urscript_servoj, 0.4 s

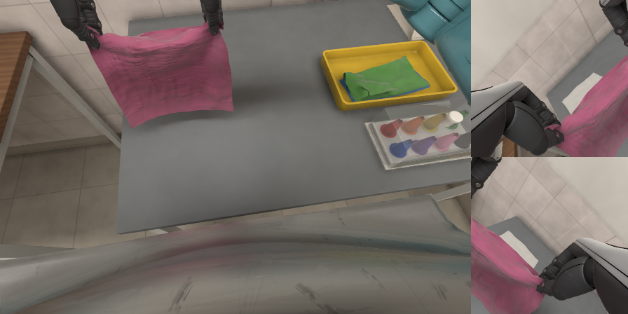R joints 89 18 -68 114 50 -108 79, 472 -26 297, 5 0 -100, 100 4 5, 0, tips 17 40 125, 22 51 126, 5 49 125. L joints 87 44 -63 126 57 -99 68, 473 163 299, 5 0 -100, -100 4 -5, 0, tips 15 -29 124, 20 -44 123, 5 -41 122. Torso joints 332. Base. Head -9 66. Camera 119 -9 544, 40 -6 -91, -15 -99 0
servoj([1.5593, 0.3070, -1.1858, 1.9828, 0.8702, -1.8825, 1.3707]) # right
rq_move(255) # right
set_thumb([0.017, 0.040, 0.125]) # right
set_index([0.022, 0.051, 0.126]) # right
set_middle([0.005, 0.049, 0.125]) # right
servoj([1.5170, 0.7737, -1.0927, 2.1923, 1.0021, -1.7282, 1.1852]) # left
rq_move(255) # left
set_thumb([0.015, -0.029, 0.124]) # left
set_index([0.020, -0.044, 0.123]) # left
set_middle([0.005, -0.041, 0.122]) # left
set_torso([0.332])
set_base([0.000, 0.000, 0.0000])
set_head([-0.1497, 1.1493])

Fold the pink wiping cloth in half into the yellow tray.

servoj([1.5836, 0.3094, -1.1900, 1.9776, 0.8922, -1.8771, 1.3759]) # right
set_thumb([0.018, 0.071, 0.110]) # right
set_index([0.019, 0.029, 0.115]) # right
set_middle([0.005, 0.041, 0.120]) # right
servoj([1.5292, 0.7703, -1.0855, 2.1866, 1.0144, -1.7368, 1.1818]) # left
set_thumb([0.018, -0.055, 0.114]) # left
set_index([0.019, -0.029, 0.115]) # left
set_middle([0.005, -0.037, 0.120]) # left
set_torso([0.331])
set_base([0.000, 0.000, 0.0001])
set_head([-0.1507, 1.1489])
